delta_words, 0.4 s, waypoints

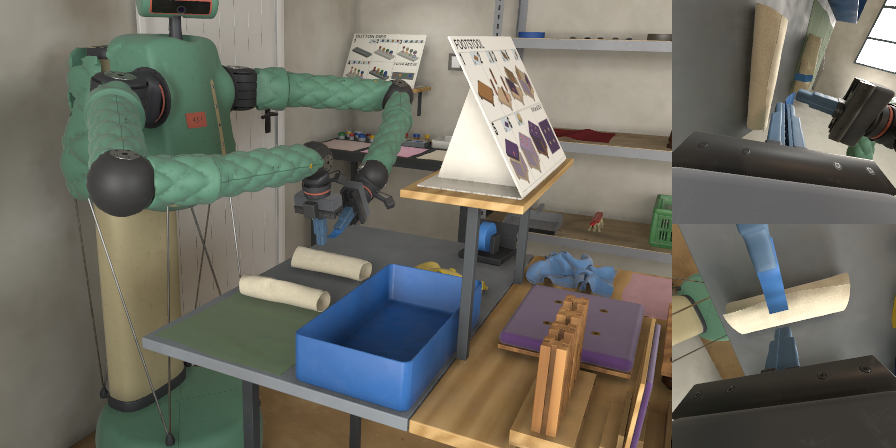R -27 493 1522, 9 98 16, 87 0 -49, 0. L 18 484 1601, -43 50 -75, -25 -87 -43, 2. Base. Camera 1385, 1 28 96, 100 -2 0

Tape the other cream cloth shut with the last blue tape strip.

R right 1 up 2 away 1 tipaway 0 L left 7 down 9 near 11 tipaway 0 close 2 B500500500
